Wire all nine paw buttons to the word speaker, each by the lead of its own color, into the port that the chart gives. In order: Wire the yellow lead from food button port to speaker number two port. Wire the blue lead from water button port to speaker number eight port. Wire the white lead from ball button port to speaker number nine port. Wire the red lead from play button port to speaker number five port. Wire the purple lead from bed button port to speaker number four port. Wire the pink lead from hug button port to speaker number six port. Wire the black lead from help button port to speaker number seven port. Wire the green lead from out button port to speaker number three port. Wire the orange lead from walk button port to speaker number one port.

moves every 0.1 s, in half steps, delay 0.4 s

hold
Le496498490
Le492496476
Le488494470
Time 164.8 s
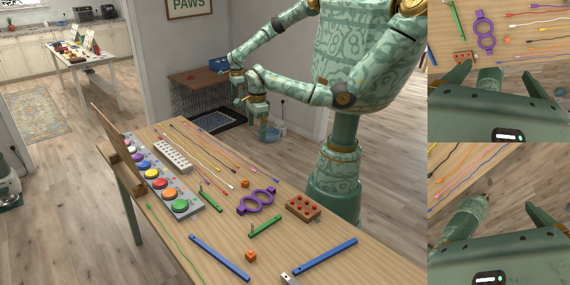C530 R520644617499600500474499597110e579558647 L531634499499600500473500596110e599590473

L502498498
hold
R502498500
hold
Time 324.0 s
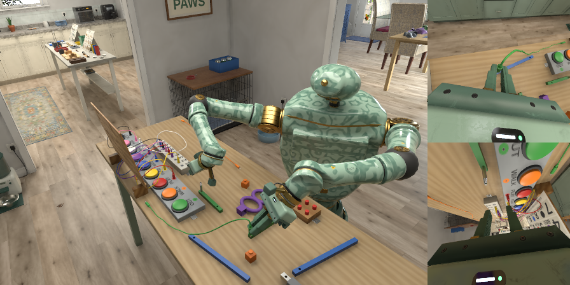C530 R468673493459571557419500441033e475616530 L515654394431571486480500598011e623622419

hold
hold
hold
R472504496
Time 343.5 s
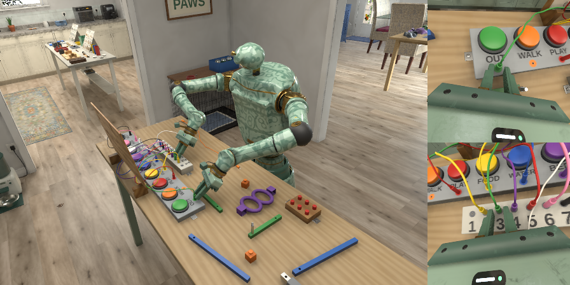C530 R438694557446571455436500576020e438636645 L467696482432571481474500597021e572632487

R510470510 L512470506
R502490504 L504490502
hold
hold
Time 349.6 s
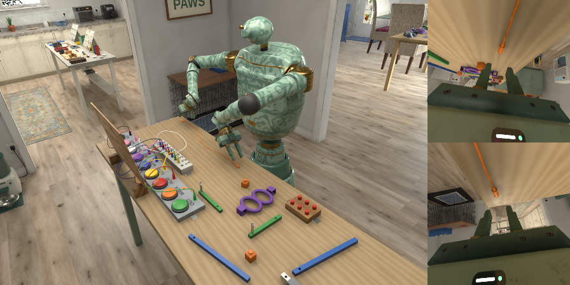C530 R432695685455571555423500436032e461619716 L515694544534571438588500548033e528616526

R500498500
hold
hold
R500526500500500500490 L498528500500500500490
R500550498 L496552502
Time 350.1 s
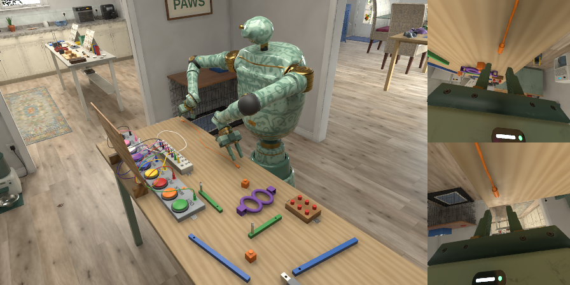C530 R432695685455571554423500436032e461619716 L515694544534571438588500548033e528616526

R500550498 L496552502
R502536500 L498538500
R504518500 L502520500500500502500
hold
L500500500
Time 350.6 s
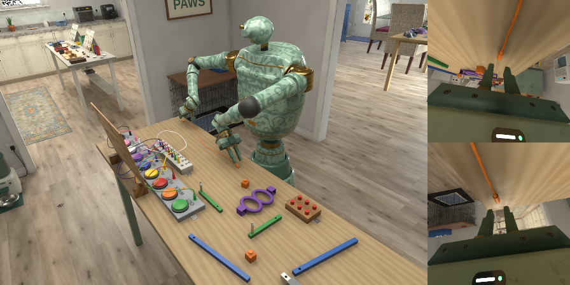C530 R432700684455571555423500436022e460621714 L515700544535570438588499548023e528621527

R500500500
hold
R500500500500500500477 L502500500500500500477
hold
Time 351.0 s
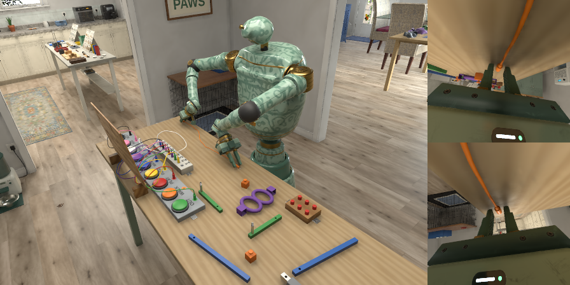C530 R432705684455571555423500436022e459623712 L514705544534571438587500548023e529626528

hold
R502498500
hold
hold
hold
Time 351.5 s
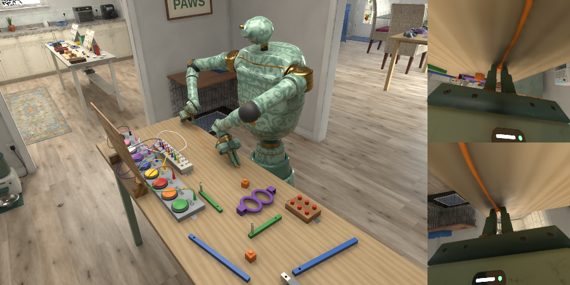C530 R432705684455571555423500436010e459623712 L514705544534571438587500548011e529626528

R504470492498500500500 L496470504500498502500
R506440484494504500500 L492440508502494506500
R506432478484512502500 L490430508506488516500e506440476
R506436472476518502500 L488436504506482524500e516446468
R506438468472522502500 L486442500508478528500e520450468
R506440468470522502500 L484444500508478528500e522452470
R506442468468522502500 L484446502508480526500e526456468
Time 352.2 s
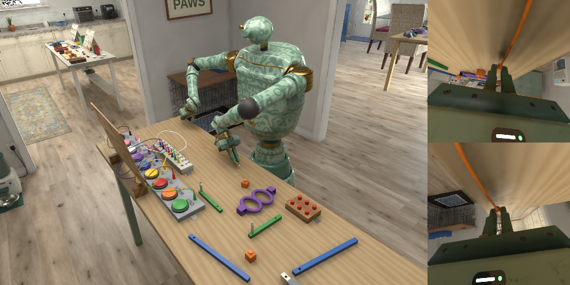C530 R433697682456573552422497438010e461619715 L513697545533573440586503551011e529617526

R504442466468522500500 L486448502508480526500
R504442466470522500500 L486448500508478528500
R504442466470522502500 L484446498508478528500
R504442466468522502500 L484446500508480526500
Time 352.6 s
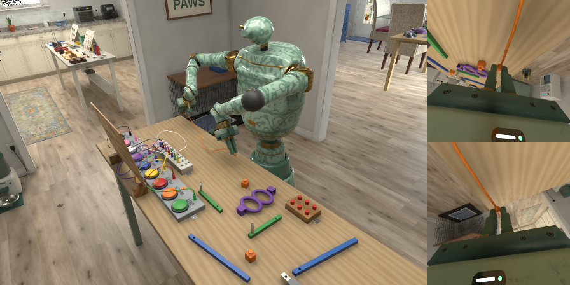C530 R434685676461581543414485451010e463615719 L510686545526581448577515562011e532608520

R504442466468522502500 L484444500508480528500
R504444466470520502500 L484444498508478530500
R502448464472520500500 L482446494508478530500e536474478
R500450460472520500500 L480448490508478528500e536480478
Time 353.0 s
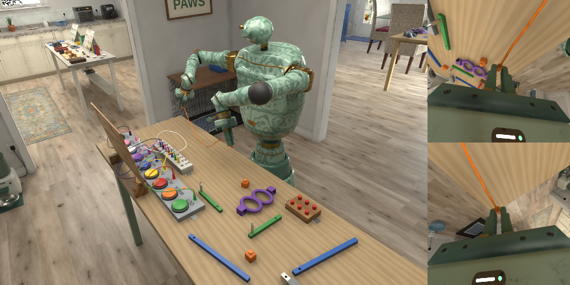C530 R435672668466590529408475471010e466611723 L507674545516589457561525575011e538599514

R498452456472518502500 L478450486508478528500e538486476
R498456452472518502500 L474452480508478530500e540490476
R496458448472520502500 L474456472508478530500e542488478
R494462440472520502500 L472460464508478530500e544496476
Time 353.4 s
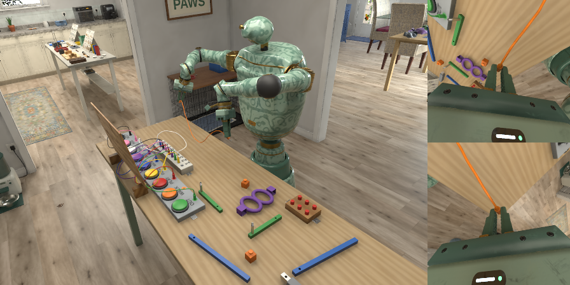C530 R436660661468594512405469493010e468608725 L503661545501594465542532585011e546592510

R492466434474518502500 L468466458508480530500
R486472424474516502500e470488464 L464474446508478532500
R482480414474516502500e466486454 L462480434508478530500
R482490402476516502500 L462488428508480528500
